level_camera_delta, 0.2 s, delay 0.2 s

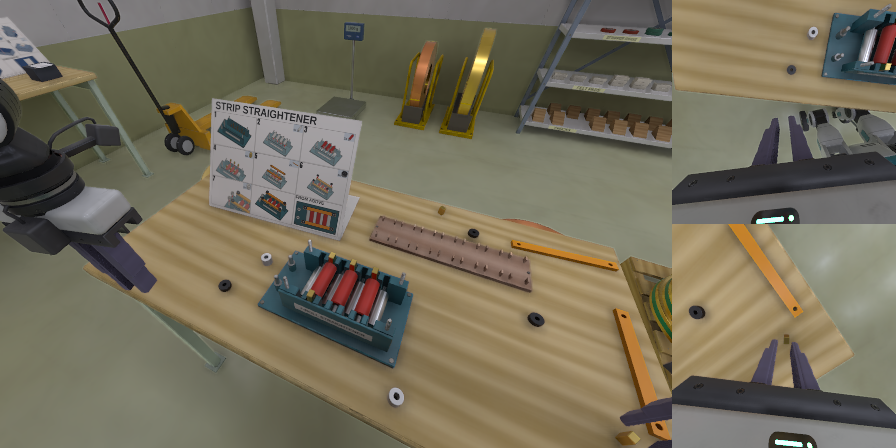R 436 460 42, -1 100 0, 33 1 -94, 24. L -302 339 211, 1 100 0, 99 -1 -16, 18. Base. Camera 518, 0 72 70, 100 0 0

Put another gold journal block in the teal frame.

R505508497500500499500 L500500500500500500500 B500500500
